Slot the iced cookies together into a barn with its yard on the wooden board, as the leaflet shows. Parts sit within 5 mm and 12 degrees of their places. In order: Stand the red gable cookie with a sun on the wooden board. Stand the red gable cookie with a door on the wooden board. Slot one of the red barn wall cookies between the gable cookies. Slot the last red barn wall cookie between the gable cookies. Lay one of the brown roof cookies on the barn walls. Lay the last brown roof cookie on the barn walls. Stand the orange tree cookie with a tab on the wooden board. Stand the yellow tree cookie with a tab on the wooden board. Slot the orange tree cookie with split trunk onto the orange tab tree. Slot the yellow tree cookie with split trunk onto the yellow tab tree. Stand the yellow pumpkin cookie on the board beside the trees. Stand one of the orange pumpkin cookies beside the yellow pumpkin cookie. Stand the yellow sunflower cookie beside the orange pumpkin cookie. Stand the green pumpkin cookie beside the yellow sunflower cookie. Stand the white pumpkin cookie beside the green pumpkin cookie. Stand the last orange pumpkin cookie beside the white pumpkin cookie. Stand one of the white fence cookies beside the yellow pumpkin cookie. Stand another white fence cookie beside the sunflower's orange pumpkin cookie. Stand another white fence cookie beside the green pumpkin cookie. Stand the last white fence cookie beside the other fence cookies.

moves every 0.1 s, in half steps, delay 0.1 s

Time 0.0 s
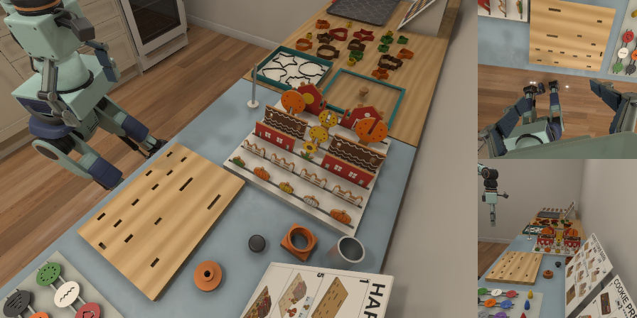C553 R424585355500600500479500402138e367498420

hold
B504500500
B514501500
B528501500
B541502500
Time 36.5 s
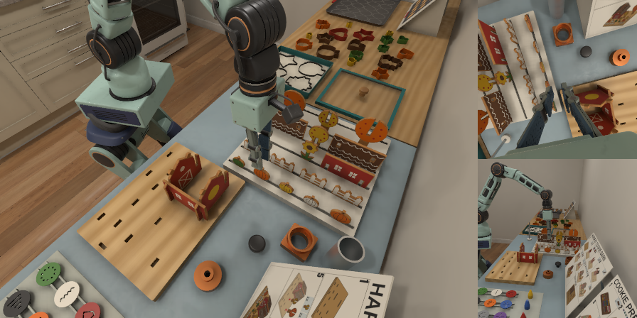C553 R515610337510599493443500418022e449508399

R600508526496500493500
R603508527495498491500
R599510524495498491500
R593512523496500493500
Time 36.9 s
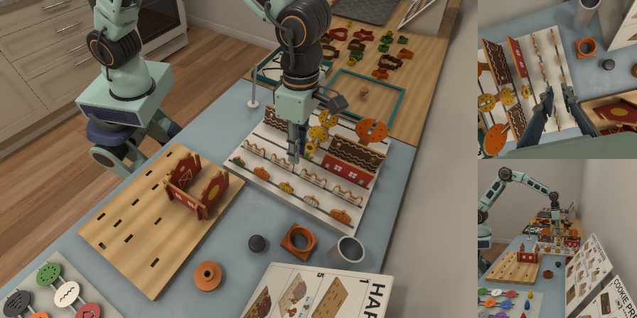C553 R538612342514598489443499418022e460514399

R588514521498500492500
R585514521496500493500
R576518517496500493500
R569522514496500493500
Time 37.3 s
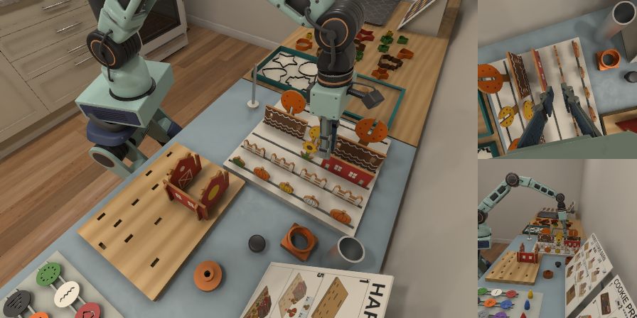C553 R555615347518598488443500418022e471523399

R558528507
R548532506498498497500
R533532501
R521526499498500497500
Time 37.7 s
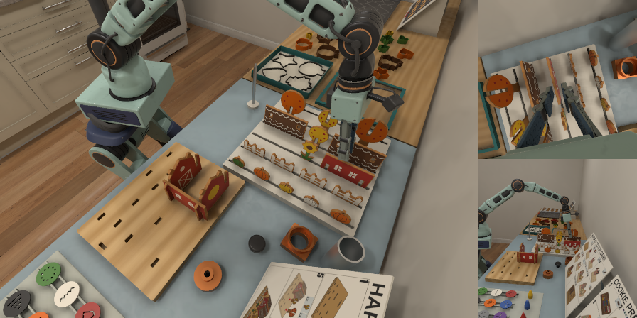C553 R569620349521597485443500418022e479532399

R508516498
hold
hold
hold
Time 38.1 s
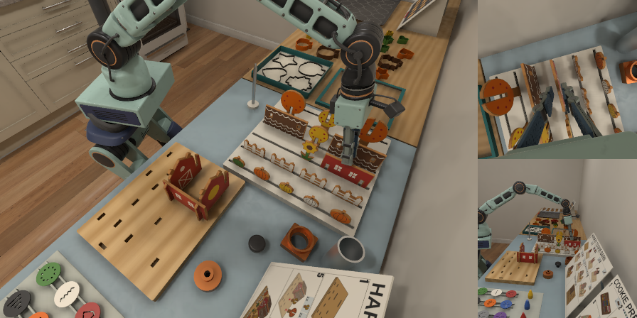C553 R573625349522596484443500418022e481534399

hold
hold
R501508497
R504520495502500499500
R509534495
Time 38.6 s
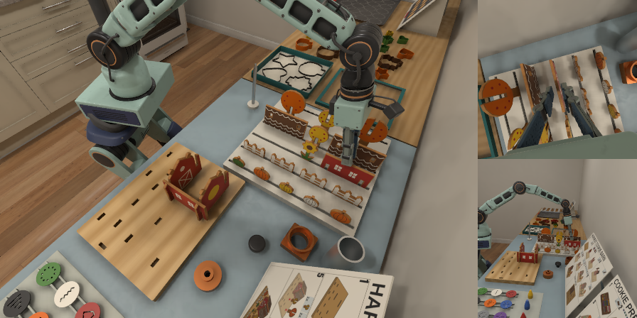C553 R573626349522596484443500418022e481534399

R510544494
R510538494
R507526496
R503510498500500500500
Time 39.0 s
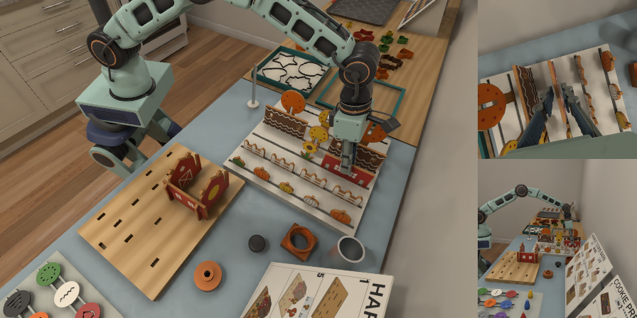C553 R575634348522596485443500418022e484539397

hold
R500500500
R500502500500500500486
hold
hold
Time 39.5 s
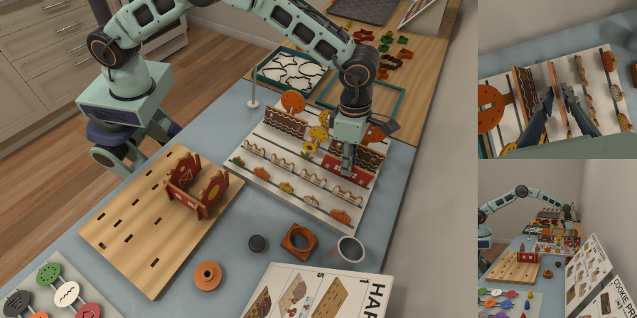C553 R575635347522596485443500418022e485540396

hold
R500498500500500500497
hold
hold
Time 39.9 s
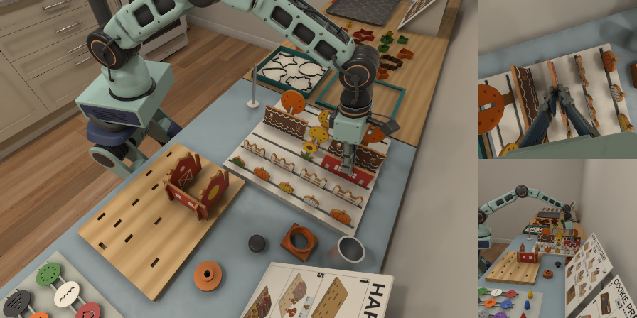C553 R575635347522596485443500418006e485540396

hold
R500486500
R498468501
R493442500
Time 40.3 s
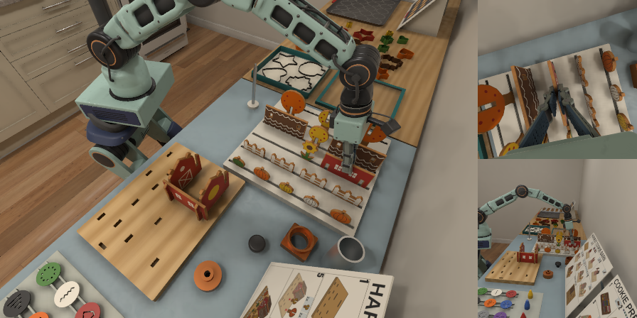C553 R575634347522596485443500418006e485540396

R484424500
R462416500
R440422497
R420436495
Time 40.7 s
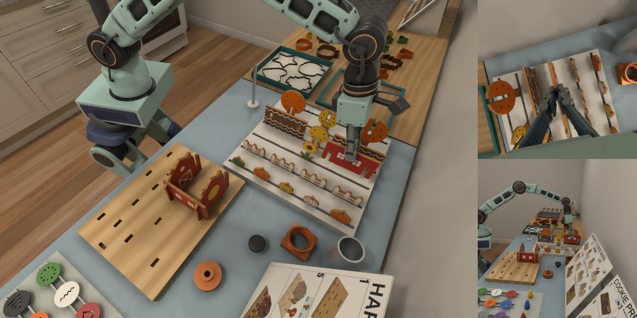C553 R571619348523596485443500418006e479532398

R406452496
R397470497
R395480496
R393488497
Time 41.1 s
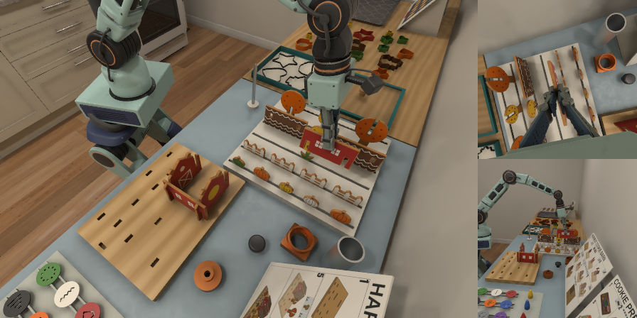C553 R552608347523596485443501418006e463516402

R393490497
R393492497
R395492496499502503500
R391492498
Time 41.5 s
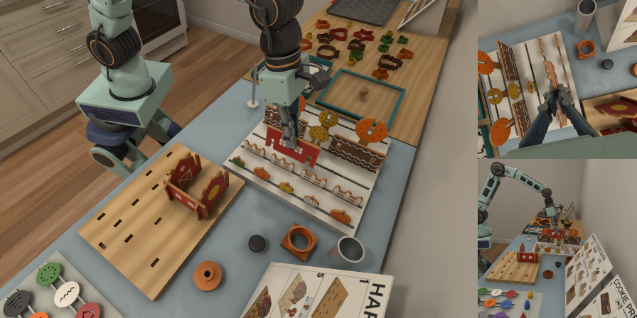C553 R529606346523596485443501418006e446505405

R394490499
R397492497
R405494497
R412498497
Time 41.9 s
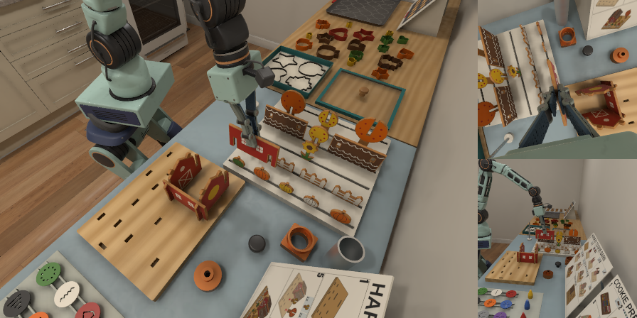C553 R506604346523596484443500418006e430499410

R414500496
R421504497
R432510497
R454516498
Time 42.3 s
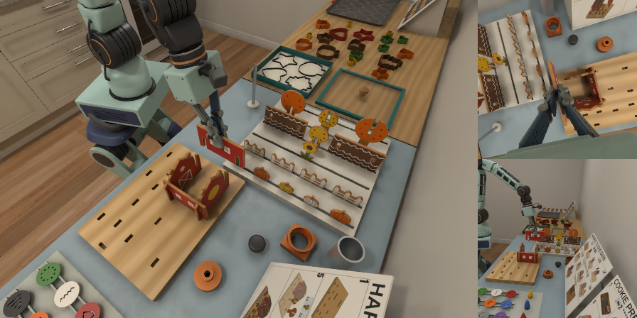C553 R487604345523596484443500418006e418497415

R473520498
R487518498
R496514500
R500508500
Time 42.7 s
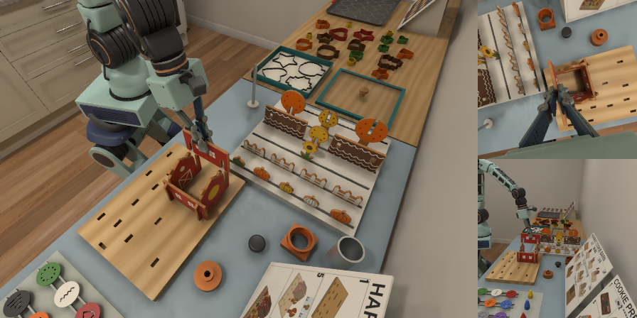C553 R480607345522596484443500418006e416497416

hold
hold
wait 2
R502506499
R502514499
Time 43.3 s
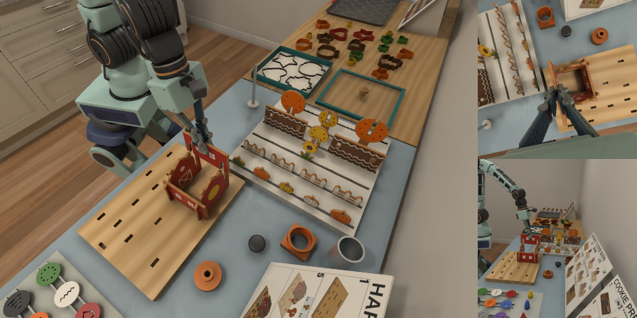C553 R480609345522596484443500418006e417497416

R502524499
R500530500
R500534500
R500534500
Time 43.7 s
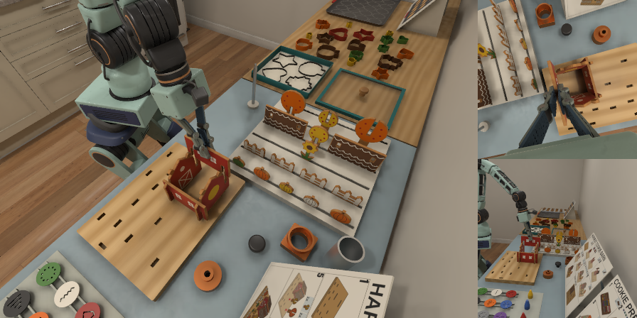C553 R480613344522596484443500418006e420497414

R500534500
R498534501
R500534500
R500532500
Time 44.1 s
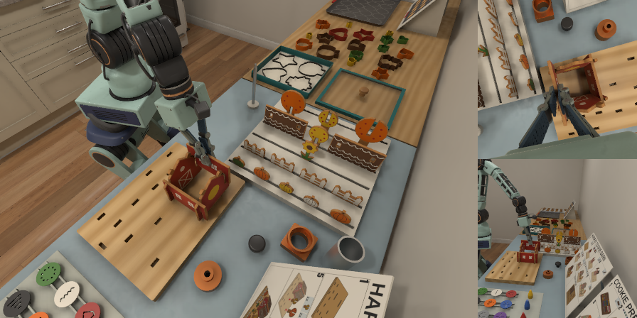C553 R480621345522596484443500418006e424498411

R500532500
R500532500
R500530500
R500524500
